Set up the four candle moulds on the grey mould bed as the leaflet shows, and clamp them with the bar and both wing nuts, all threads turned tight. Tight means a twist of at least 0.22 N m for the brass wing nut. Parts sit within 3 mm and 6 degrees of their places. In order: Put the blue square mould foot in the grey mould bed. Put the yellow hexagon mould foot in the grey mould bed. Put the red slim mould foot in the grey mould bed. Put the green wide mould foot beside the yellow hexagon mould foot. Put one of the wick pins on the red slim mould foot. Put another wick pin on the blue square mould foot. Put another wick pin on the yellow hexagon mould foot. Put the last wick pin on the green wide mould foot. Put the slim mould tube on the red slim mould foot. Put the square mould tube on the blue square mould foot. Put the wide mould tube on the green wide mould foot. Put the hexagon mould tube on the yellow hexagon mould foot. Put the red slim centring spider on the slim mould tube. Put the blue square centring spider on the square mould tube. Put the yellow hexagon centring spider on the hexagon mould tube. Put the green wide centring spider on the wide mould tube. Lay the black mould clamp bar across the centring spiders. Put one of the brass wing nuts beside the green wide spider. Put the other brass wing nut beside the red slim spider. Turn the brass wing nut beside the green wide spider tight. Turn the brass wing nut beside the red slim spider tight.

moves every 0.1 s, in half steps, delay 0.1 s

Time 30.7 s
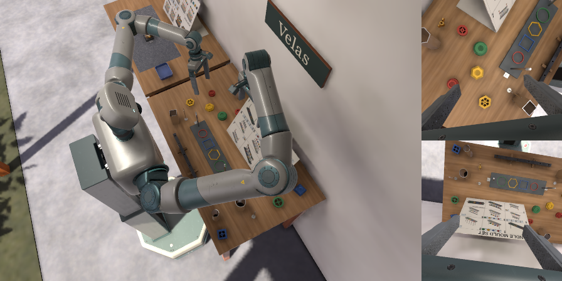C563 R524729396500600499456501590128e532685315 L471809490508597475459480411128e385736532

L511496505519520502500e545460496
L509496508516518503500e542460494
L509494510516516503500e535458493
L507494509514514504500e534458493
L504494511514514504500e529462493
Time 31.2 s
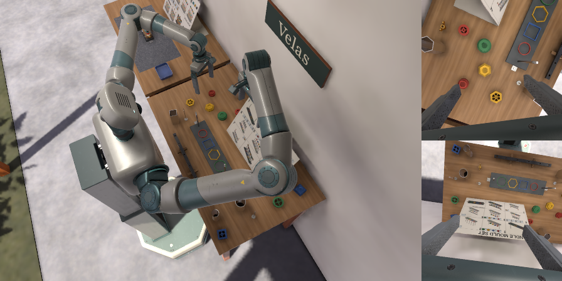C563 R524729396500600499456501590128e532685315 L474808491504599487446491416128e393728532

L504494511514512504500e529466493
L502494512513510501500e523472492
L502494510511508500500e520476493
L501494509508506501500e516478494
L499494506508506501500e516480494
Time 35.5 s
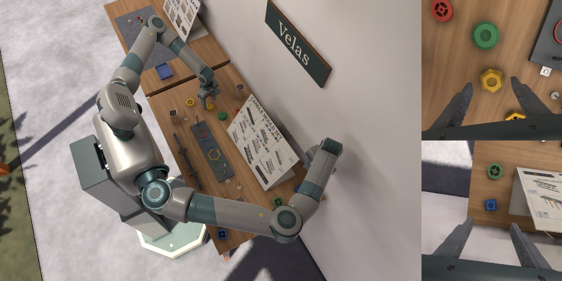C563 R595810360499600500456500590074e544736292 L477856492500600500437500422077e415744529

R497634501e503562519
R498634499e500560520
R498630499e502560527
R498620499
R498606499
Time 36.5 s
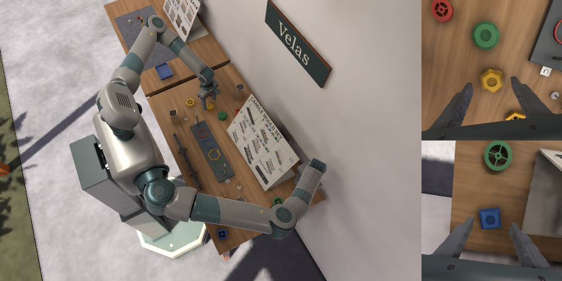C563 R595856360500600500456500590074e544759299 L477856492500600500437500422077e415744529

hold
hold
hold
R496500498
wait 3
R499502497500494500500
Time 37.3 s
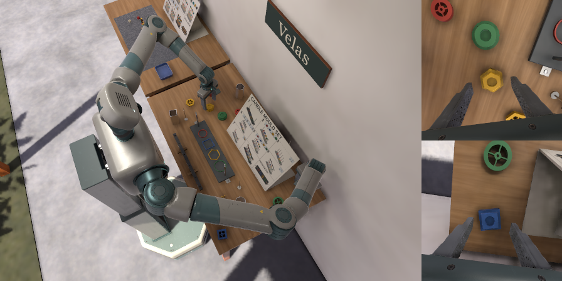C563 R595856361500600500456500590074e544759298 L477856492500600500437500422077e415744529

R499504497500488500500
R498506495500482500500
R498508495500478500500
R498510495500476500500
R500514496500474500500
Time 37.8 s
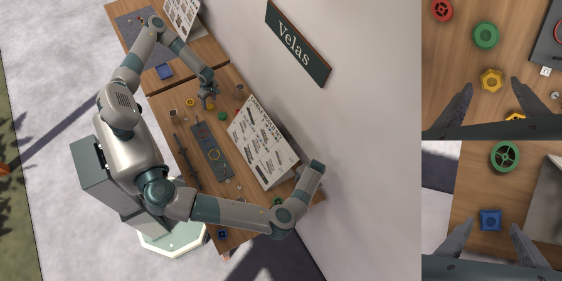C563 R595857360500600500446500584074e544760298 L477856492500600500437500422077e415744529

R499522497501478498500
R499530497501482498500e501512513
R499536497
R499534497
R498524499
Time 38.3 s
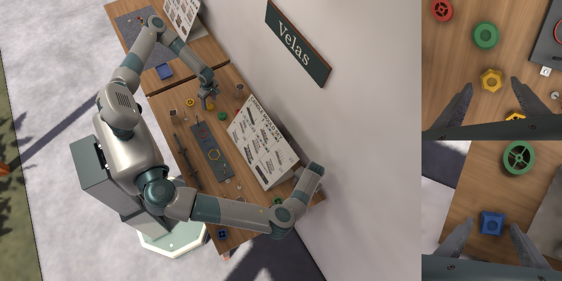C563 R595863359500600500435500576074e543762299 L477856492500600500437500422077e415744529

R498512499500500500460
R498506499500500500460
R498504499500500500460
R496504498500500500490
R496504498500500500490
R496504498500500500490
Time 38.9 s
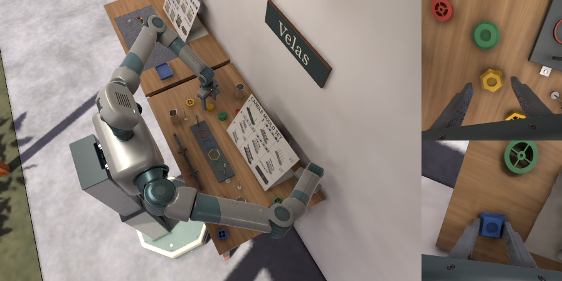C563 R595865359500600500435500576047e543764300 L477856492500600500437500422077e415744529

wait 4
R498486499
R498464499
R498430499
R498404499e506446481
R498384499e505436478
R497376497e507432483
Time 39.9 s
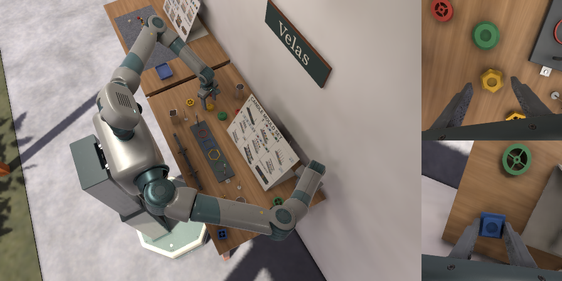C563 R595855360501600500435500576047e544758297 L477856492500600500437500422077e415744529

R493382497499498502500
R485396494499496502500
R461424490501492503500
R435446483500488500500
R404468474500482500500
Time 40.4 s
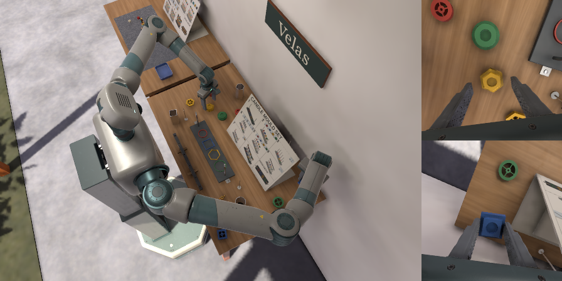C563 R593831359500600500434500575047e544746290 L477856492500600500437500422077e415744529

R382478471499476502500e476480429
R368484472501474503500e476480433
R363486478501472503500
R360488486501470503500
R360488492499468502500
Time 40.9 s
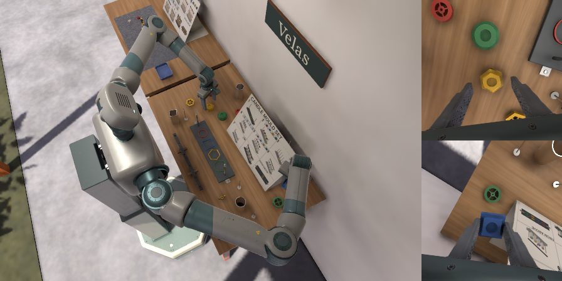C563 R569826353501600501422500563047e538741275 L477856492500600500437500422077e415744529

R361486499499468502500
R362486508499466502500
R362486517498466504500e505492509
R362488528498464504500e516490529
R365488540499464502500
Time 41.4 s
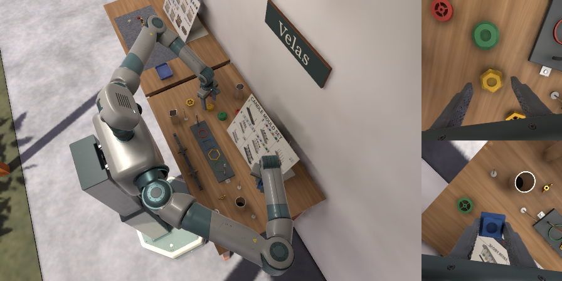C563 R540822354501600501409501542047e536741269 L477856492500600500437500422077e415744529

R369488551499462502500
R376486564501462503500
R386488577501462503500
R394490589501464503500e538492649
R400494596499464502500
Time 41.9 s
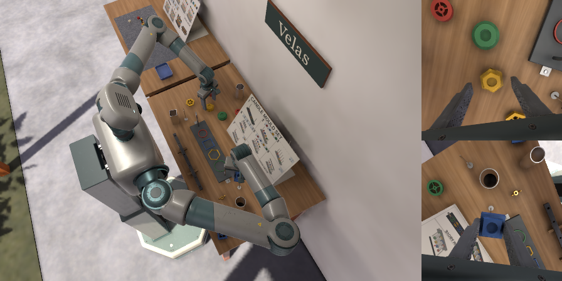C563 R513819365501600501401500515047e543740286 L477856492500600500437500422077e415744529

R403498600499464502500
R403506600502464501500
R413522600502468501500
R425544598502470501500
R439566596502474501500
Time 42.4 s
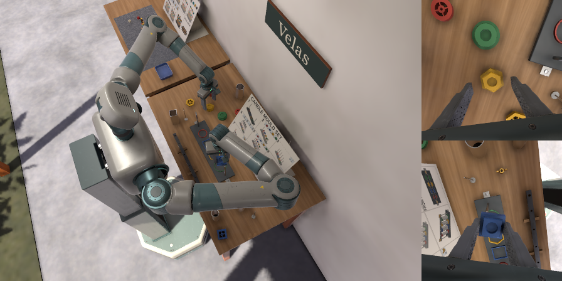C563 R492819386500600500401500489047e547740323 L477856492500600500437500422077e415743529

R450582592502476501500
R457590590502478501500e470560605
R463594591503478499500
R466594594503478499500
R469594593503480499500
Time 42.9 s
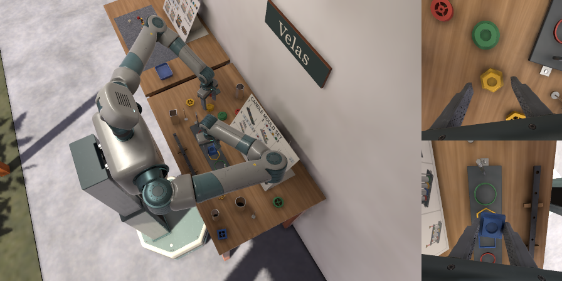C563 R480838409500600499405499469047e540756354 L477856492500600500437500422077e415744529

R474586587503482499500
R479576574503484499500
R486558557503488499500
R490542539502492501500
R498524521
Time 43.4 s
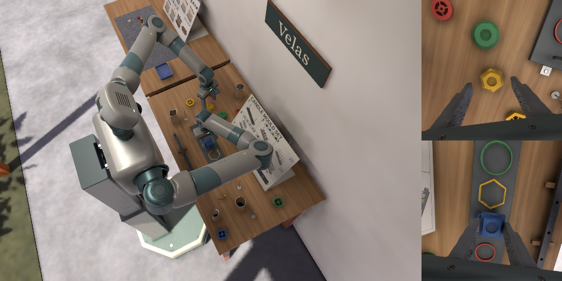C563 R475853426500600499409499458047e532765367 L477856492500600500437500422077e415744529

R499510508
hold
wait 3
R502502496
hold
hold
